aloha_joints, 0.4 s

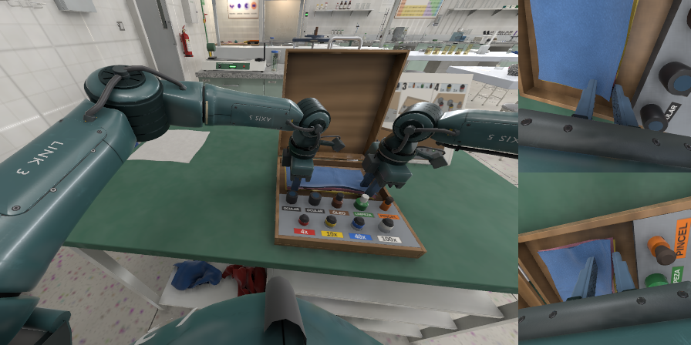R joints 114 52 -117 104 -83 74 -43, 484 -260 836, 13 0 -99, -99 -1 -13, 24. L joints 105 1 -106 77 -80 77 163, 488 -59 836, 15 1 -99, -99 2 -15, 24. Torso joints 244. Base. Head 6 40. Camera 114 8 1182, 76 8 -64, 10 -100 0
[1.832, 0.017, -1.845, 1.350, -1.397, 1.344, 2.852, 0.22, 1.985, 0.913, -2.040, 1.808, -1.454, 1.292, -0.743, 0.22, 0.244, 0.000, 0.000, 0.000, 0.098, 0.700]

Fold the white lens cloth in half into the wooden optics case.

[1.875, 0.012, -1.804, 1.321, -1.338, 1.417, 2.833, 0.22, 2.057, 0.902, -2.036, 1.796, -1.385, 1.364, -0.762, 0.22, 0.245, 0.000, 0.000, 0.000, 0.099, 0.700]
